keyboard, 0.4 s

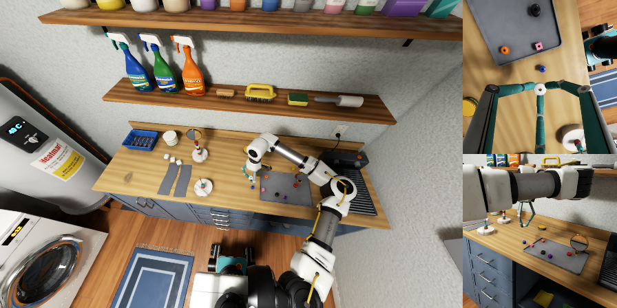R 115 848 426, 0 100 0, -82 0 -57, 21, tips 0 -17 198, 15 9 198, -14 9 198. Camera 966, 0 82 58, 100 0 0

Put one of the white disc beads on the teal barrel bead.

> a86 r35 s6 x15
